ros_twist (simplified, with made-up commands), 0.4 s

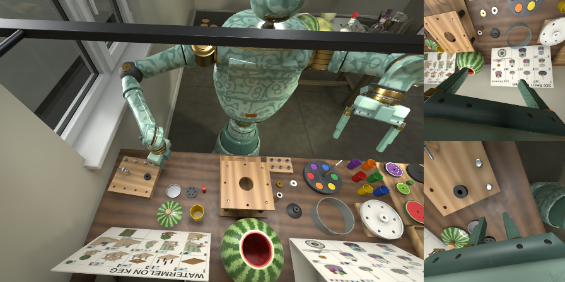R 413 -405 102, 0 1 -100, -96 29 0, 36. L 472 249 421, 47 -17 -87, 34 94 1, 110. Base. Camera 810 -176 877, -56 -2 -83, -5 100 1

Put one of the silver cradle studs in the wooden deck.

right_twist: {linear: {x: -0.037, y: -0.120, z: -0.028}, angular: {x: 0.01, y: 0.00, z: -0.75}}
right_gripper: {position: 0.036}
left_twist: {linear: {x: 0.000, y: 0.000, z: 0.000}, angular: {x: 0.00, y: 0.00, z: 0.00}}
left_gripper: {position: 0.110}
cmd_vel: {linear: {x: 0.000, y: 0.000}, angular: {z: 0.000}}
